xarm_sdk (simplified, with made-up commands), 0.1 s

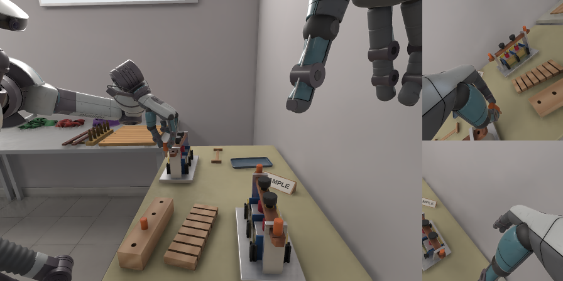R 680 -611 430, 0 0 -100, 100 0 0, 119, tips 21 -14 152, 30 130 154, 6 130 155. L 564 -52 208, 2 -1 -100, -84 54 -2, 2, tips 21 -43 153, 24 -75 154, 9 -56 78. Base. Camera 446 -784 461, 35 88 -32, 93 -37 -2
right.set_servo_cartesian([679.6, -611.3, 430.3, 180.0, 0.0, 90.0])
right.set_gripper_position(850)
right.move_thumb(21.3, -13.6, 151.9)
right.move_index(29.9, 129.6, 153.6)
right.move_middle(5.7, 130.3, 154.5)
left.set_servo_cartesian([563.6, -52.0, 207.6, -178.6, 0.0, -122.9])
left.set_gripper_position(17)
left.move_thumb(20.8, -43.0, 152.6)
left.move_index(23.9, -75.4, 154.2)
left.move_middle(8.7, -56.3, 78.2)
base.move(0.0, 0.0, 0.0)

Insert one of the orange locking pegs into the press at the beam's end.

right.set_servo_cartesian([679.5, -611.5, 430.1, 180.1, 0.0, 90.0])
right.move_thumb(21.2, -13.5, 151.9)
right.move_index(30.0, 129.5, 153.6)
right.move_middle(5.7, 130.2, 154.5)
left.set_servo_cartesian([588.7, -4.8, 215.5, -178.4, 0.1, -117.8])
left.set_gripper_position(1)
left.move_thumb(23.9, -57.0, 148.6)
left.move_index(26.0, -61.4, 149.6)
left.move_middle(8.7, -55.7, 78.8)
base.move(-0.1, 0.1, 0.0)
